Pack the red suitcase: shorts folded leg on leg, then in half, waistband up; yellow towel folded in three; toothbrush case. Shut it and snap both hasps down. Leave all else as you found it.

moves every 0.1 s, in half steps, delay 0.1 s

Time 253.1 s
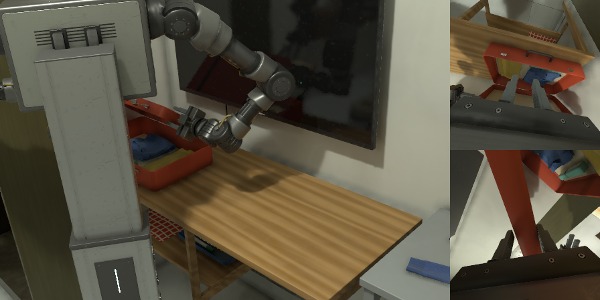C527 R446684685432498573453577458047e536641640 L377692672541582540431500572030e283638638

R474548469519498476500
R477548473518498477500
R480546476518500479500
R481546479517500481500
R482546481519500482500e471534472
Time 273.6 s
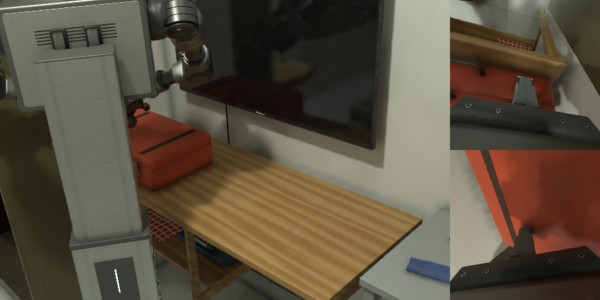C527 R384714733455576547553565445000e474639685 L354732723530590530431500572000e305634660

hold
L500506504
L503508508
L504510510
L506510511
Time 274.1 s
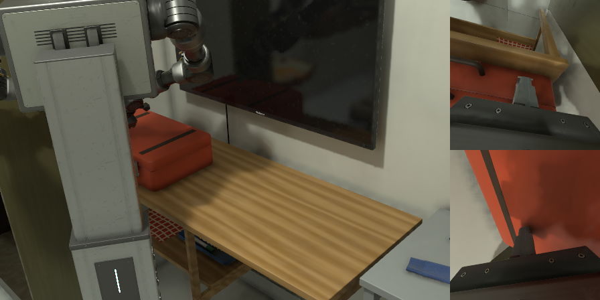C527 R384714733455576547553565445000e474639685 L355733724531590530431500572000e306634660

L506508511
L505506509
L507506509
L508504512
hold
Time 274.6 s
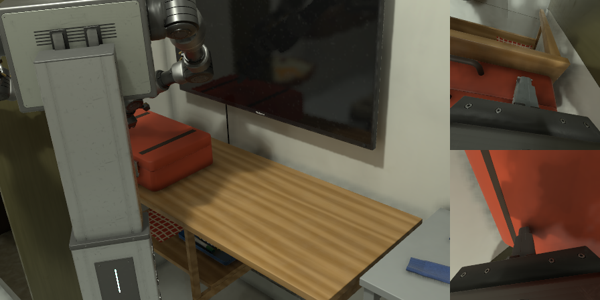C527 R384714733455576547553565446000e474639685 L356733725530591529430500572000e309635661

hold
hold
L506504507
L501504503
L497504501
L494502499
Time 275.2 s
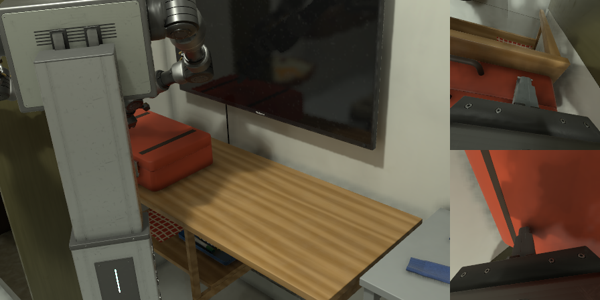C527 R384714733455576547553565445000e474639685 L356733725530591530431500572000e308635661

L494502499
hold
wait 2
L499502502498500499540
L499502502498500499540
L498502504500500500540
